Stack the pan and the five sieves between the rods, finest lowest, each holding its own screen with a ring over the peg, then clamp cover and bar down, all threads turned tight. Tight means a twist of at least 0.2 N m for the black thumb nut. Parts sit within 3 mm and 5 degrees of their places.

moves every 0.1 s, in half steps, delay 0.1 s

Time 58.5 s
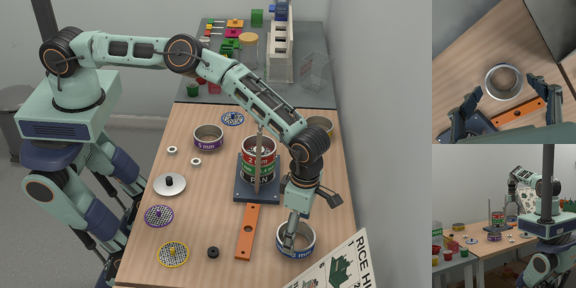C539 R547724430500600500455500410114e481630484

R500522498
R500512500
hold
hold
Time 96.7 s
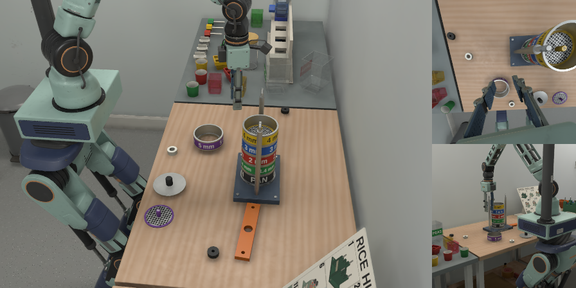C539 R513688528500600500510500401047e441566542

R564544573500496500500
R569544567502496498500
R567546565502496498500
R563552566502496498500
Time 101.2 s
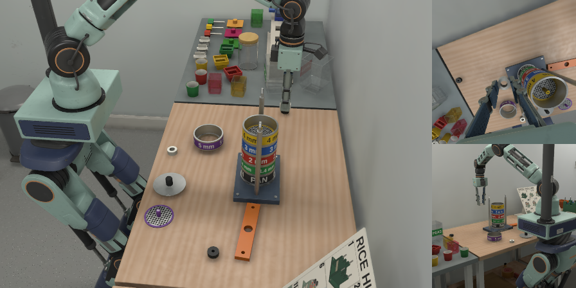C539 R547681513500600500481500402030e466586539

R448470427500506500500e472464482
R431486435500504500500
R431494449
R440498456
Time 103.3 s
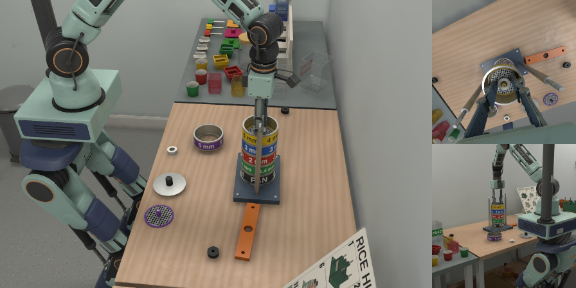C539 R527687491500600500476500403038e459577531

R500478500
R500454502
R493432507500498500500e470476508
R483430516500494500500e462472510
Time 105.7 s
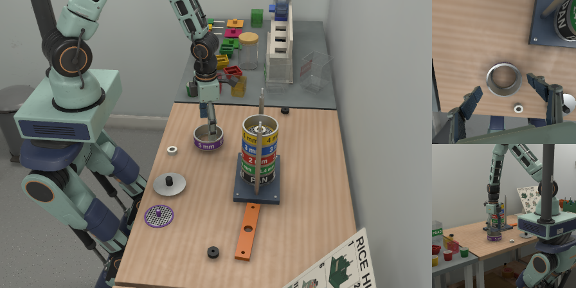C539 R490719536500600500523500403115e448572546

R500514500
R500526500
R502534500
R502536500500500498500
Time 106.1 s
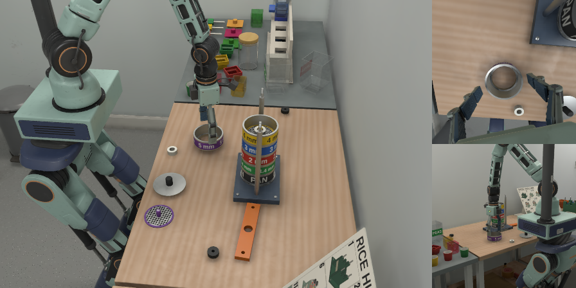C539 R490723536500600500523500403115e451574546

R500532500
R500522500
R500512500
hold
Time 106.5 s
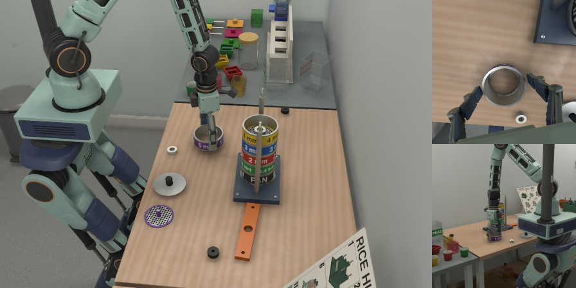C539 R490729536500600500523500403115e456578545

hold
R500498502500500500460
R500498502500500500460
R500500500500500500460
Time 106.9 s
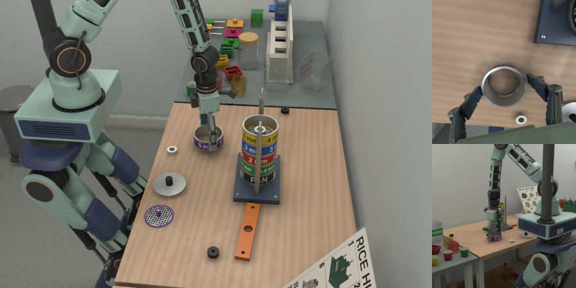C539 R490729536501600500523500403110e456578544

R500500498500500500460
R500500500500500500490
R500500500500500500490
R500500500500500500490
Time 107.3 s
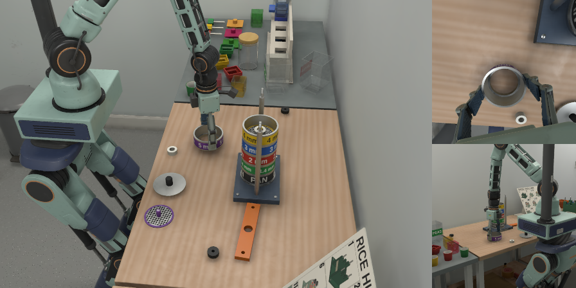C539 R490729536501600500523500403096e456578545

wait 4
R500476500500498500500
R500448500500494500500
R501420496500488500500e437454504
R502402490500484500500e424446496
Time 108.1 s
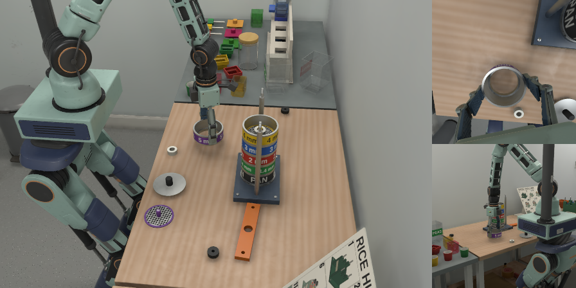C539 R490722536501600500526500404096e452574545

R503392478500480502500
R505398464500480502500
R510408449500480502500
R512414435498480500500
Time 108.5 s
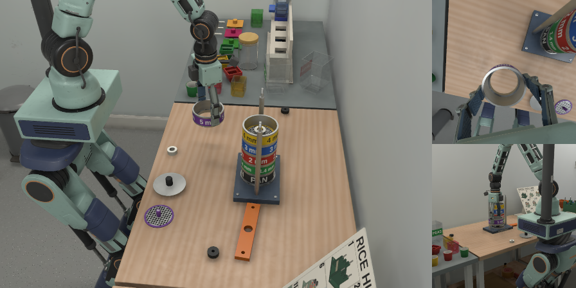C539 R491699530501600501540500408096e436563540

R514426423498482500500
R517434414500482500500
R520442412500482500500
R524444411498482500500
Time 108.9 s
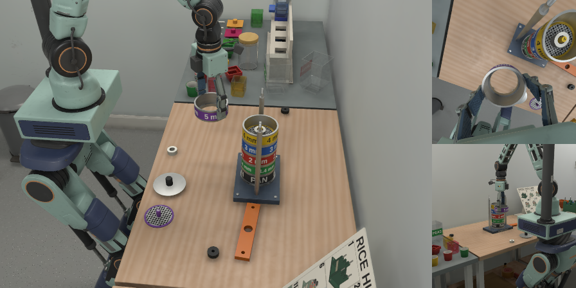C539 R494683512501600501553500415096e428558529

R543452420498486500500
R566460429498488502500e553520500
R587476449498492502500e574532507
R598488467e580540506
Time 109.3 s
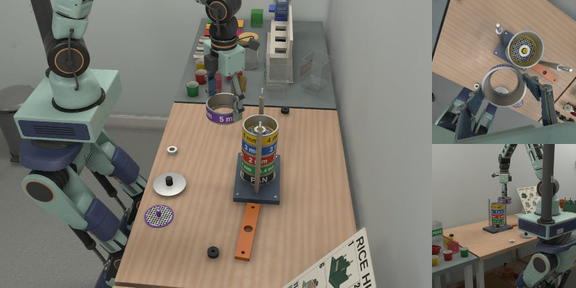C539 R506673496500600500562500421096e433559526

R592496482500498498500e572542503
R582500490
R557508495
R531512497
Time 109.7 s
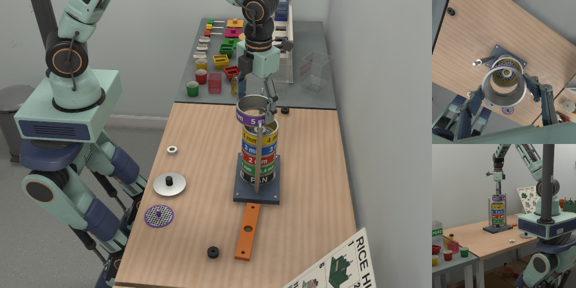C539 R525673492499600500563501422096e450568526

R512508498
hold
hold
hold
R500512502498500500500
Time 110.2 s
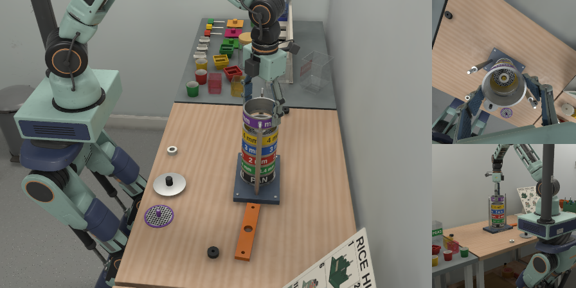C539 R527674492500600500563500422096e453571526

R500522502
R500522500
R498518500
R498512500
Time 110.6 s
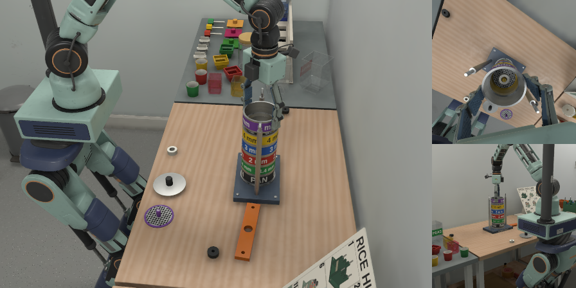C539 R527678492500600499563499422096e454572526

R500508500500500500512
hold
hold
hold
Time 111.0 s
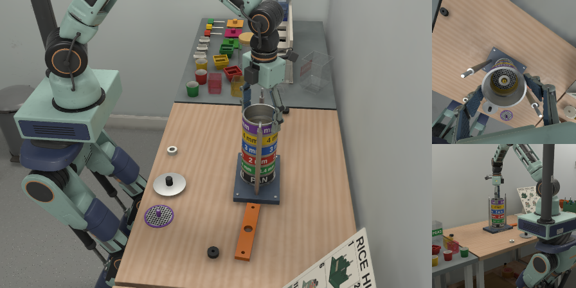C539 R527680492500600500563500422107e455572526

hold
hold
R500474498
R498446500
R488424500
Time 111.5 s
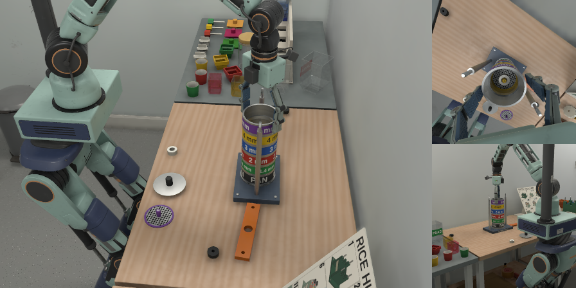C539 R527678492500600499563500422109e454572526

R475422502
R465442505
R455474503
R448508494500508500500
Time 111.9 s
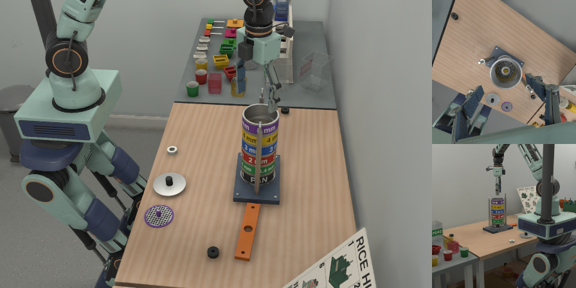C539 R522663492501600499563499422109e445565525

R442530485500516500500e471484502
R434550472502522502500
R433564463500528502460
R430570457500532500460
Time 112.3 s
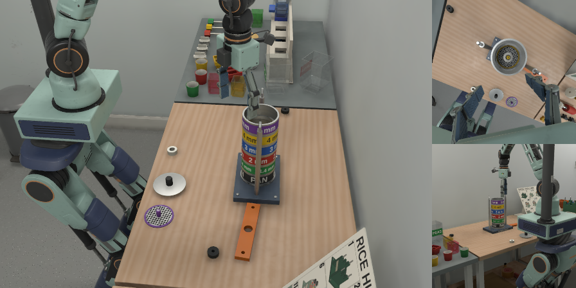C539 R510668489501600500554499416109e438561525

R428570456500534500460
R428570456500534502460
R430572457500532502460
R430570457500532500460
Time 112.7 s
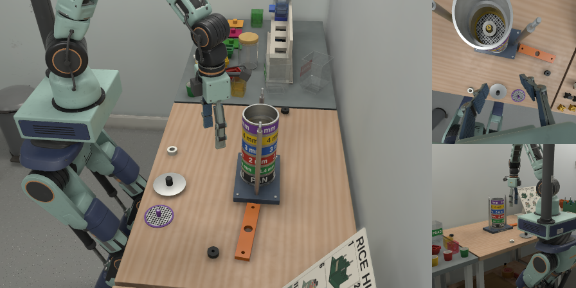C539 R494684479500600500532500405076e438561522

R430568457500534500468
R430570457500534500500
R430572457500532502500e537524467
R432568457498532502500e537526459
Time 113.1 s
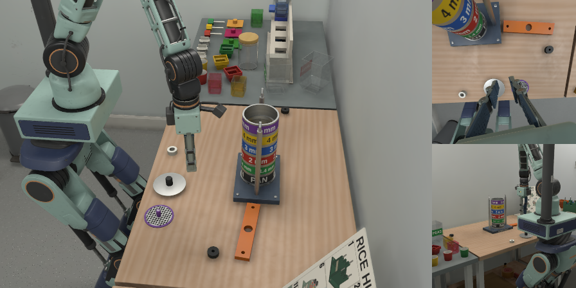C539 R478700469500600500506500400030e443564515

R431568459498532500500e533526446
R435562462500530500500e526526437
R445556465500526500500
R460542474498520500500
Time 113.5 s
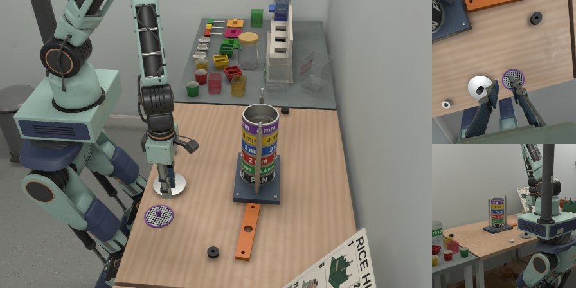C539 R463715460500600500482500402030e451570504

R470528483498514500500
R485512492
R496504497500502500500
R500500500
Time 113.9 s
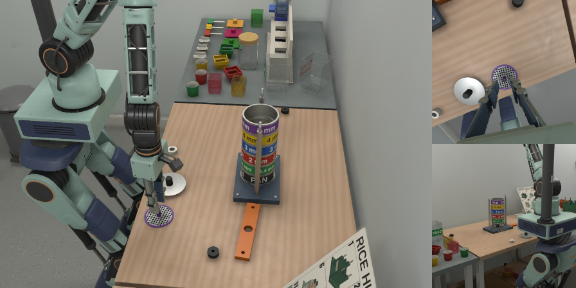C539 R456722456500600500471500404030e451573495

hold
R500502500
R500518500
R500532498
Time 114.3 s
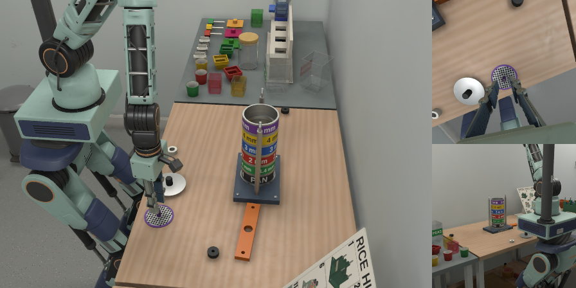C539 R456722456500600499471500404030e452573494

R502536498
R500530500500500502500
R500518502
hold
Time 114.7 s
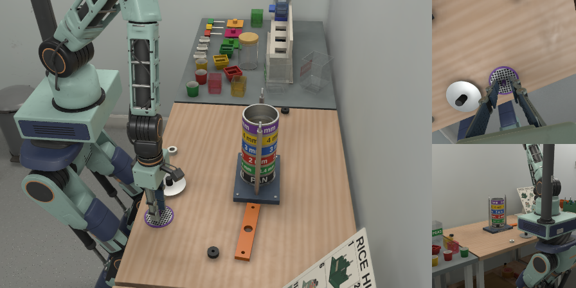C539 R456730456499600500471499404030e454577489

hold
R500498500500500498470
hold
hold
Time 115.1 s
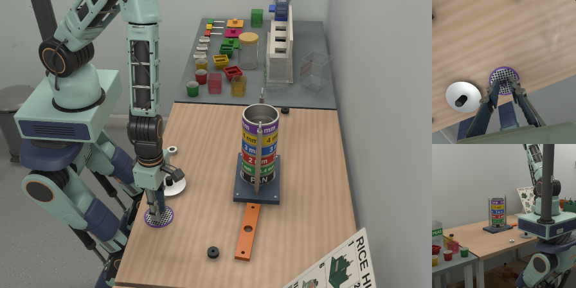C539 R456730456500600500471499404022e454578488

hold
hold
hold
hold
